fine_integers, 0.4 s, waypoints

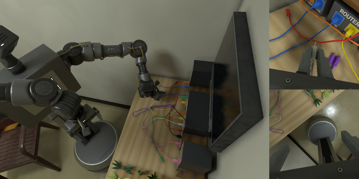R 454 40 468, 0 0 -100, 1 -100 0, 110. L 465 593 85, 36 67 -65, 88 -47 0, 13. Base. Camera 835 32 1084, -47 37 -80, 74 66 -13
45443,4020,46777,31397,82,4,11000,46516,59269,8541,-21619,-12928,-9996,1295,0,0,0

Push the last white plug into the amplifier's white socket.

45464,4008,46772,31400,82,8,11000,54823,54069,15439,-25106,-8071,-11647,0,23,0,-1
